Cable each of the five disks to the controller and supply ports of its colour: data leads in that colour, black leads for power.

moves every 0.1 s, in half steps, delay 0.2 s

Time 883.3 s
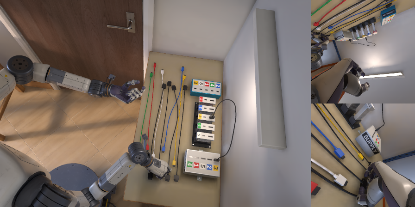C566 R515801290498595470599498487018t516524606i517569606m506543574r490540566l479539559e435785255 L491729372566426509431445547011t515471624i515435626m506456574r490460566l479461559e365721382

Rt503515496i502489496m500500497r500500497l501501497
R502508499m500500497r500500497
R502504499t503515495m500500497r500500497l500500498
R504498499t504516494i502487495m500500497r500500497l500500498
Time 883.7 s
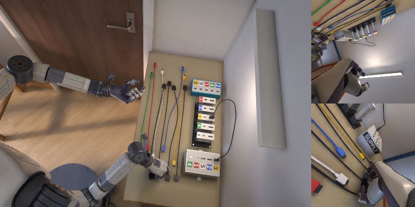C566 R515801290497595470599499488010t515528605i518564605m506544569r490540561l479540555e434785255 L491729372566426509431445547011t515471624i515435626m506456574r490460566l479461559e365721382

R504492499t503517493i502486494m500500497l500500498
R502484499t503517493i502485494m500500497r500501497l500501498
R499480498t502513494i502488495m500500497l500501498
Rt501509496i501493497r500501498l500501498
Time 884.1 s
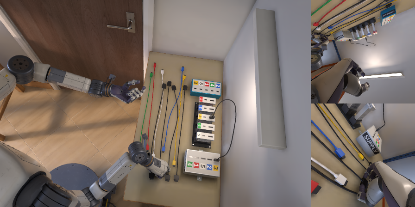C566 R515800290497595470599500488010t517529607i518564607m506544565r490540558l479540553e435785255 L492729372566426509432445547011t515471624i515435626m506456574r490460566l479461559e365721382

R500494500t501508496i501493497m500501498r500501499
Rl500501499
Rm500501499r499502499
hold
hold
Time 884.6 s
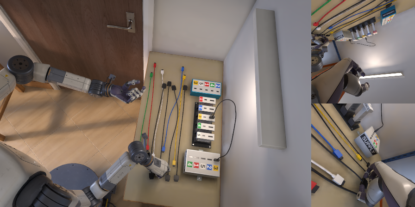C566 R515798290497595470599499488010t517529607i518564607m506545562r490542556l478542551e436785256 L491729372566426509432445547011t515471624i515435626m506456574r490460566l479461559e365721382

R501484502501500502500 L496510495493504498500
R500468506505500502500 L492520490483508496500
R500456522513500506500 L490532485473512496500
R500456539523498508500e518494536 L488540479464512495500
R499468552531498509500e512494542 L485548473459514494500
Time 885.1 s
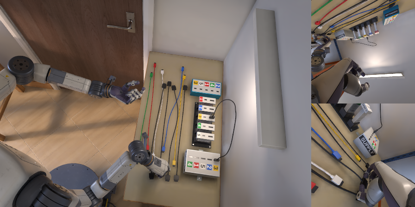C566 R515794291496596472599501488010t518529607i518564607m506545562r490543556l478542551e438784259 L490731371566425512433449554011t515471624i515435626m506456574r490460566l479461559e366723381

R497484559536498510500 L486552469455514496500
R496498562539498511500 L486550465454514498500
R497504563539496511500e496496523 L487550462453512501500
R496510562537496511500e507498497 L489548461454510503500
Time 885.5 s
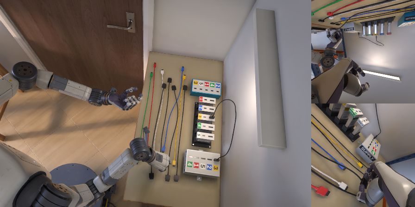C566 R514789302490599493599510490010t518529607i518564607m506545562r490543556l478542551e438783268 L488741366566430527438470572011t515471624i515435626m506456574r490460566l479461559e366732378

R496510562537496511500e516500481 L490550459453508505500
R492510563537496513500t501510496i502491497e521502477 L490548457454508507500
R490506564536494516500t501512495i502490496e524502478 L490548457454508509500
R487500565535494519500t501513494i502488494e528498483 L490546457455506511500
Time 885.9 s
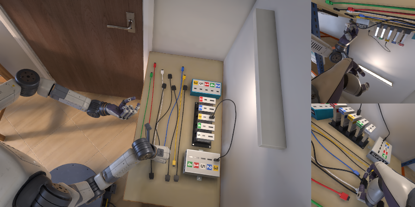C566 R513790316482597518598519497010t518529607i518564607m506545562r490543556l478542551e441783266 L485751359570444544443493582011t515471624i515435626m506456574r490460566l479461559e365740374

R483492567531492520500t501515493i502487493e533494485 L492546456455506511500
R481484567530490521500t502517492i503485492e539492489 L496546457456506513500
R479480566526488522500e543490494 L499544460456506513500
R476474565523486525500e547488499 L503546463454506514500
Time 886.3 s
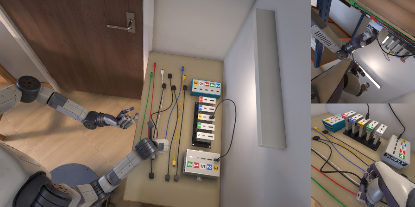C566 R510790330469587538595531507010t517529607i518564607m506545562r490543556l478542551e448782263 L484762350576465555447516583011t515471624i515435626m506456574r490460566l479461559e363748370

R473468562520486524500t502517491e549484505 L508546467454506514500
R472464556516486524500e543484511 L519544478458506512500
R474466549512486521500e541482512 L530538488465504509500
R478472538509488518500t502515493i500486493e532486516 L534528504477504507500
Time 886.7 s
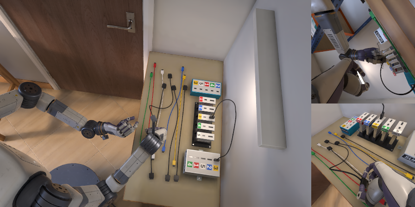C566 R504784343451574547587544522010t517530607i520564608m506545562r490543556l478542551e457779264 L485772343580491559448536577011t515471624i515435626m506456574r490460566l479461559e363753365

R485480527507490512500t502513494i500488494 L533514513487502505500
R491488514t501508496i499492496r500501499 L521504515
Rt501508496i500493496 L508500505
R500498500i501493497
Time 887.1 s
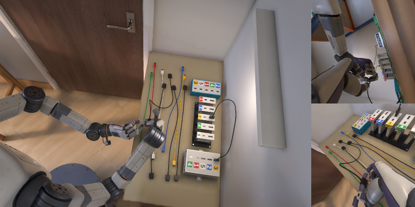C566 R500778351440565547580551531010t518530607i518564608m506545562r490543556l478542551e461777267 L491777344582504558447545572011t515471624i515435626m506456574r490460566l479461559e368753362

hold
hold
hold
hold
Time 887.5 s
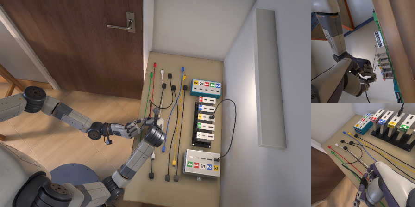C566 R500778351440565547580551531010t518529607i518564607m506545562r490543555l478542551e461777267 L492777344582504558447545572011t515471624i515435626m506456574r490460566l479461559e368753362

L510502503497498499500t500499500i500502500
L519504505t500492498i501509498m500500499r500500499e512508482
L527504509497498499500t500499500i500502500m500500501r500500501e514512475
L528504513t501490497i502510497m500500499r500499499l500499499e513514473
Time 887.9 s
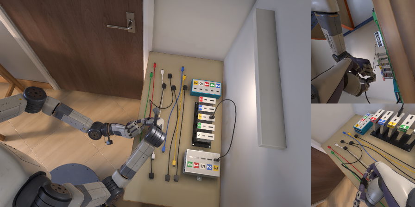C566 R500778351440565547580551531010t518529607i518564607m506545562r490543555l478542551e461777267 L494778345581504558447546571007t515469624i515437625m506456574r490460566l479461559e369753361

L522502513498498501500t500502501i500497501m500500501r500500501l500499500e512510480
L514502509e508508486
L507502508t499505502l500500501
Li499498500
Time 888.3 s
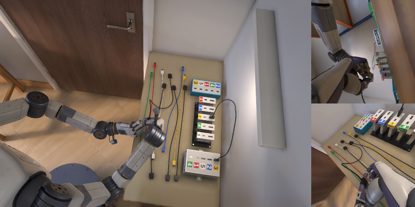C566 R500778351440565547580551531010t518529607i518564607m506545562r490543555l478542551e461777267 L498778347580505559446547570004t515467624i516439625m506456574r490460566l479460559e372755357

Ri501492496 Lt500501500
Rt501510495i501490495
Rt501512495i502489495 Lt500493499i500504500
Rt501514494i502487494 Lt500494500
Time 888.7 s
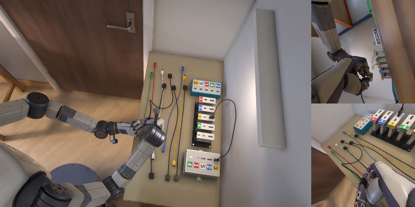C566 R500778351440565547580551531010t518529607i518564607m506545562r490543555l478542551e461776267 L498778347580505559446547570007t515469625i515438625m506456575r490460567l479461560e372756356

Rt501516493i503486493 Li501504500
Rt501517492i503484492 Lt500496500i501505500
Lt500495500i500501500
Rt501515492i502486492 Lt500495498i500505498m500500499r500500499
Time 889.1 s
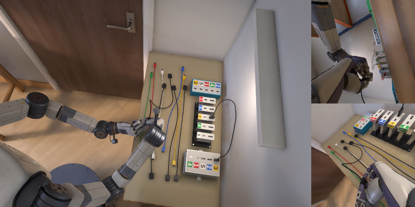C566 R500778351440565547580551531010t518530607i518564607m506545562r490543555l478542551e461776267 L498778347580505559446547570000t515463625i516441626m506456575r490460567l479461560e372755356

Rt501517491i503484491 Lt501486494i502515494m500500497r500500497l500500498
Lt503477489i505524489
Rt501515492i503486492 Lt503475488i505525488m500500497r500500497l501500497
Rt501517491i503484491 Lt503475489m500500497r500500497
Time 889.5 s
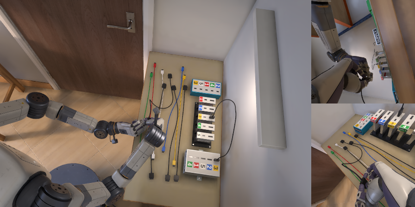C566 R500778351440565547580551531010t518530607i518564607m506545562r490543555l478542551e461776267 L498778347580505559446547570000t515462624i516443625m506456572r490460564l478461558e372755356

R500500500500500500500 L500500500500500500500m500500497r500500497l501499498
Lt501482493i503518493m500500497r500500497l500500498
Lt502483493i503517493m500500497r500500497l500500498
Rt500513494i502488494 Lm500500497l500500498
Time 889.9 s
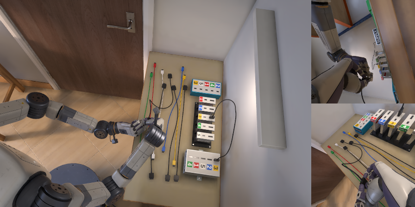C566 R500778351440565547580552531010t518530607i518564607m506545562r490543555l478542551e462776267 L498778347580505559446546570000t515461624i516443625m506456569r490460561l479460556e372755356

Rt500508496i502492496 Lm500500497r500499497l500499498
Rt500507497
Lm500500497l500499498
Ri501493497 Lr499499498
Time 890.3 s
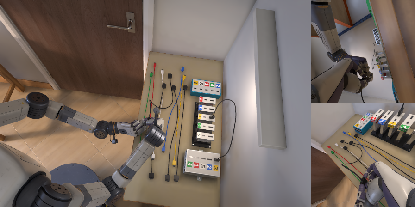C566 R500778351440565547580552531010t518529607i518564607m506545562r490543555l478542551e462776267 L498778347580505559446547570000t515462624i516443625m506455566r490459558l479459553e372755356

Rt500504498i500496498
Rt500501500i500499500 Lt501484494i503516493m500500499r500499499l500499499
Rt500498500i500502500 Li503515494r500498499
Rt500495501i500504500 Lt501491497i502509497
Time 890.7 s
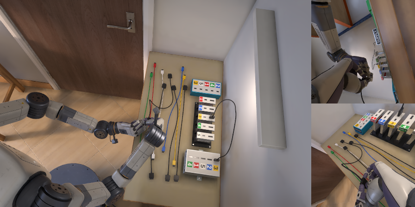C566 R500778351440565547580552531010t518529607i518564607m506545562r490543555l478542551e461776267 L498778347580505559446547570000t515462624i516443625m506455563r490459556l478459551e372755356

Rt499492501i499508500m500499502r500499502l500499501 Li501509497
Rt499491501i499507500m500499506r500499504l500498504 Lt501489496i501511496
Rt498492500i499504500m500500507r500498507l501497504 Lt501486495i502514494
Rt497494499m500500506r500499504l501499505 Lt502484495i503516494
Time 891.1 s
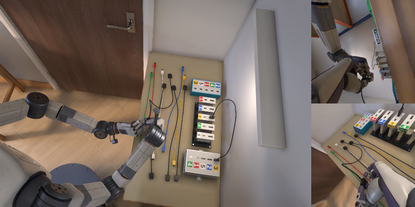C566 R500778351440565547580552531019t519524607i517572608m506544565r490542557l478541552e462776267 L498778347581505559446547570000t515462624i516443625m506455563r490457556l478458551e372756356

R503494492m500500506 Lt502482494i503518493
R514482482503500497500t496497499r500500502l500500503 Lt502480492i503519492
R522472463507504491500m500500503 Li503521491
R522472446515508479500r500500502l500500502
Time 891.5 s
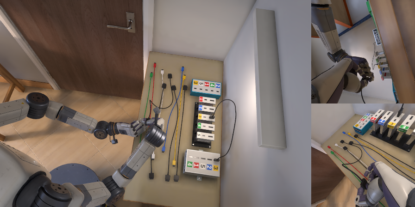C566 R501776350440565547580551531024t518519606i517573608m506544573r490541562l478540557e462776266 L498778347580504559446546570000t515461624i516443625m506455563r490457556l478458551e372756356

R510482438522510468500t500501500r500500502 L504490499497502499500t502483493i501519492
R492496436529514459500t501503500l501500501 L504474494493506498500t504490497i496512495m500499499e494504502
R480508443531514458500e408528385 L507452491486510497500t507494498i497509496e491502505
R474514454528514461500t501502500r500499501e410516385 L509434490478514493500t507491497i501508497
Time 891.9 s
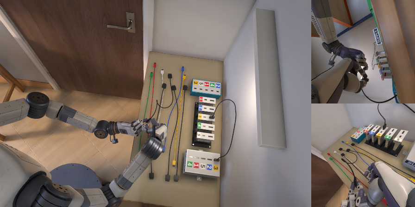C566 R504773339457568560590530531024t516519606i517573608m506544574r490541564l478539559e454781253 L499776347581505558447548570000t512461624i516444625m506455563r490457556l478458551e372755357

R478514466522512468500e427502402 L513416489473518491500t504490497
R481516478517508476500r500499501e440498429 L518404485470520490500
R488512485511504485500e460496453 L516400485468520489500t500490497
R493506494506502493500e481498478 L511400485468520489500t500491497
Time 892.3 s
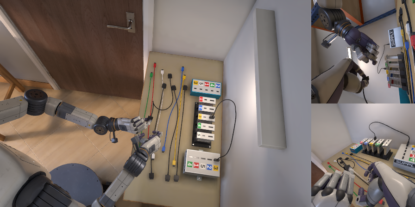C566 R500775332479565573597503526022t516521606i517573608m506544574r490540566l479539559e439782234 L502761344588510547458562566000t517462624i516443625m506454562r490457556l478458551e372751361

L509398486467522487500
L508398486467522487500e515452527
L506398487466520485500e515454522
L501398487466520485500
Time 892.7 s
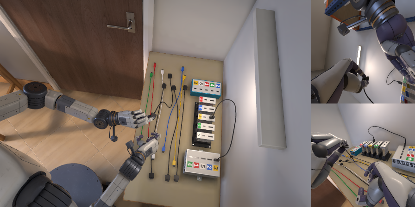C566 R500776331481564575597499525022t516521606i517573608m506544574r490540566l479539559e437782231 L504740340594512531472579554000t516462624i516443625m506454562r490457556l478458551e374744366

L498400488468518484500
L494400490467518483500
L492400490467516481500e512472508
L487402490467516481500e511462513
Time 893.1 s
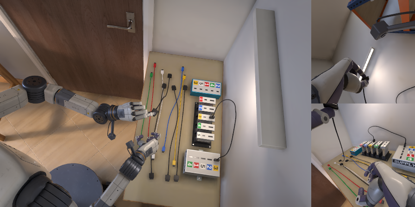C566 R500776331481564575597499525022t516521606i517573608m506544574r490540566l479539559e437782231 L504720337599508516487592537000t516462624i516443625m506454562r490457556l478458551e376737368

L484402491467516481500e510454515
L477402492467514481500e508452516
L472408494467510481500e508456514
L470418495469508482500e506464510
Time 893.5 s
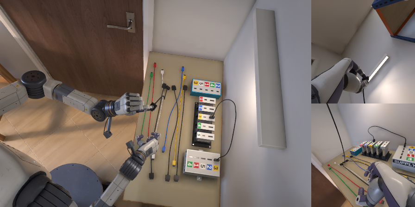C566 R500776331481564575597499525022t516521606i517573608m506544574r490540566l479539559e437782231 L501699335600497504502599514000t516462624i516443625m506454562r490457556l478458551e378728371

L473434498476506483500e504480505
L478450498482504486500e501486504
L483470500487502490500e501486504
L491486499
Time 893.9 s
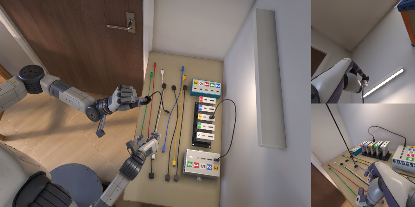C566 R500776331481564575597499525022t516521606i517573608m506544574r490540566l479539559e437782231 L495685334599487501513599496000t516462624i516443625m506454562r490457556l478458551e379723373

hold
hold
hold
hold
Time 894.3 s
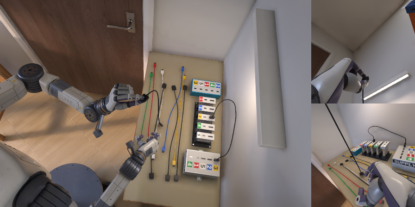C566 R500776331481564575597499525022t516521606i517573608m506544574r490540566l479539559e437782231 L494683334599485501516599493000t516462624i516443625m506454562r490457556l478458551e379722373

hold
Lt499491497
hold
hold
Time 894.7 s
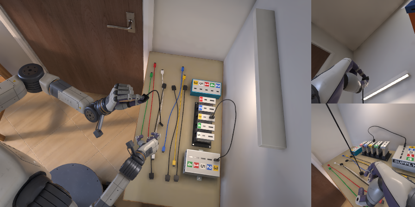C566 R500776331481564575597499525022t516521606i517573608m506544574r490540566l479539559e437782231 L494683334599484501516599493000t516462624i516443625m506454562r490457556l478458551e379722373

hold
hold
hold
hold
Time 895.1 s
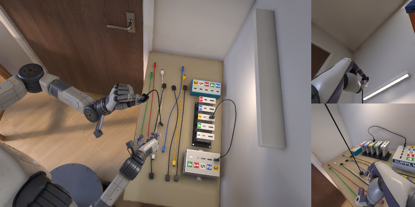C566 R500776331481564575597499525022t516521606i517573608m506544574r490540566l479539559e437782231 L494683334599484501516599493000t515462624i516443625m506454562r490457556l478458551e379722373

hold
hold
hold
hold
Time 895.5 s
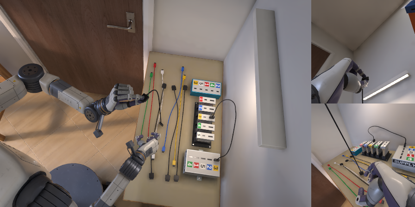C566 R500776331481564575597499525022t516521606i517573608m506544574r490540566l479539559e437782231 L494683334599484501516599493000t515462624i516443625m506454562r490457556l478458551e379722373

hold
hold
hold
hold
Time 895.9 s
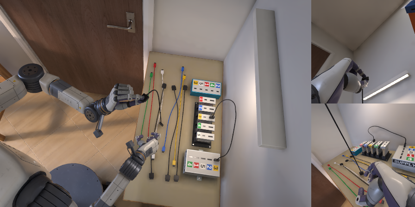C566 R500776331481564575597499525022t516521606i517573608m506544574r490540566l479539559e437782231 L494683334599484501516599493000t515462624i516443625m506454562r490457556l478458551e379722373

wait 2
Rt500499502i500501503m500500502
Rt501494510i500509512m499501514
Rt503483517i501521517m498517537
Rt500473514i505528512m499540546
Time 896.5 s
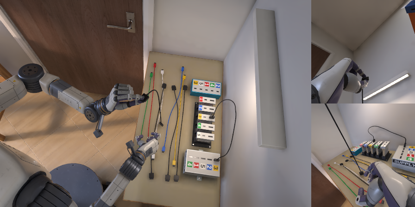C566 R500776331481564575597499525025t517519610i516576613m506543578r490540566l479539559e437782231 L494683334599484501516599493000t515462624i516443625m506454562r490457556l478458551e379722373

Rt498475507i506519505m501553534
Rt498484500i506508500m502543513
Rt498493499i503504499m502527502
Rt499497499
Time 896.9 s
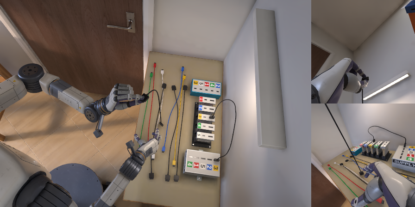C566 R500776331481564575597499525093t516491624i522604625m506594625r490540566l479539559e437782231 L494683334599484501516599493000t515462624i516443625m506454562r490457556l478458551e379722373

hold
hold
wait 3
R499506503496498491500t500508502i500496501m500495500e510496487
R497512508493494481500t500517502i500488501m500488500
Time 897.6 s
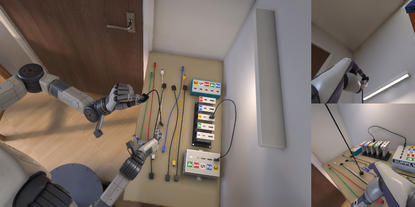C566 R500776331481564575597499525096t515488623i523604625m507606625r490540566l479539559e437782231 L494683334599484501516599493000t515462624i516443625m506454562r490457556l478458551e379722373

R495520515487490473500t500516501m500488500
R493524520484488465500t500511500m500488500 L500498500
R492528524481486458500t500510500i501494499m500488500
R492528524479484457500t500513500i501491499m500488500
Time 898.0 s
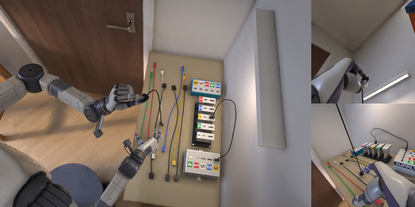C566 R499779333487571570595488530074t515504625i523592626m507594625r490540566l479539559e438781229 L494683334599485501516599493000t515462624i516443625m506454562r490457556l478458551e379722373

R493528526476484456500t500512500i500491500m500488500
R495526526476486456500t500510500i500489500m500488500
R495524526475486458500t500509500i500488500m500488500
R496524527473486459500t500502500i500488500m500495500
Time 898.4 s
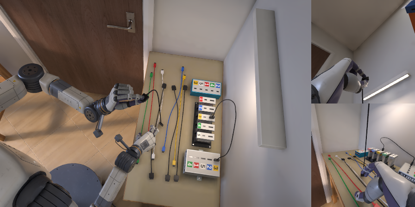C566 R499785337504582557584466543049t515517625i524583626m507579625r490540566l479539559e440781230 L494683334599485501516599493000t515462624i516443625m506454562r490457556l478458551e379722373

R496520529471488460500t500503500i500494500m500496500
R498518529470488460500t500502499
R499514530466490462500t500512497i499496498m500493498r500500498l500500499e525502536 Lt502491497i502509497
R504510533463494465500t500505499i500496499m500497499r500501500l500499500
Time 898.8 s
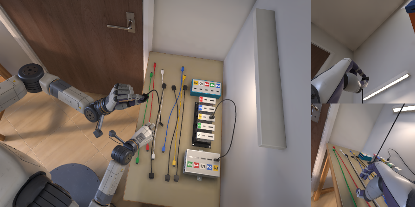C566 R499789342524588542567454558033t515522625i524570626m507571625r490540566l479539559e442782234 L494683334599485501516599493000t515462624i516443625m506454562r490457556l478458551e379722373

R509500535461498470500t500498500i500500501m500501500r500500501l500500501
R513492538456504474500i500502501
R519482538454510481500t500496501
R523474536454516488500e540486609
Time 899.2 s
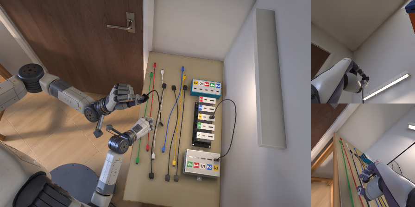C566 R501791348543588519555458572027t515527624i524568626m507568625r490540566l479539559e448782247 L494683334599485501516599493000t516462624i517443625m506454562r490457556l478458551e379722373

R530472533454518492500e545476611
R535480529454520492500e539470607
R540498519459518494500e539468584
R544512509466514494500e534472555
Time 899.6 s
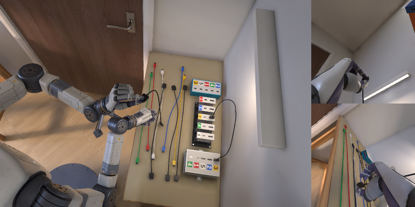C566 R506786354551585485560478577030t515524624i523569625m507569625r490540566l479539560e456778268 L494683334599484501516599493000t516462624i517443625m506454562r490457556l478458551e379722373

R541522495477510496500e524482523
R529526491
R514518492
R505508496500500500500
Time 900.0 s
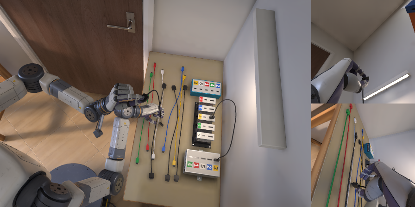C566 R514788354551578463567492574030t515524624i523569625m507569625r490540566l479539560e461774275 L494683334599485501515599493000t516462624i517443625m506454562r490457556l478458551e379722373

hold
R500500500
hold
hold
hold
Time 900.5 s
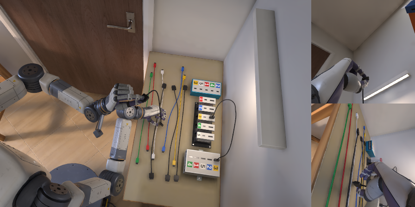C566 R516790353550578462567492574030t515524624i523569625m507569625r490540566l479539560e461775275 L494683334599485501516599493000t516462624i517443625m506454562r490457556l478458551e379722373

L500500500
R499500503
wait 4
R506510493502504499500t500505500i500495500m500496500
R513520489504506499500
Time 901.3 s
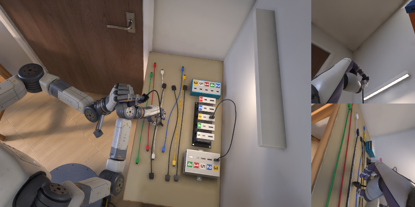C566 R515790354551578463567492574030t515524624i523569625m507569625r490540566l479539560e461775275 L494683334599484501516599493000t516462624i517443625m506454562r490457556l478458551e379722373

R516524487504506499500t500505500i500495500m500496500
R513520490t500503500i500498500m500499500r500500499
Rt501511497i500495498m499495498r500500498l500500498
R501504497t500504500i500495500m500496500r500500499l501500500
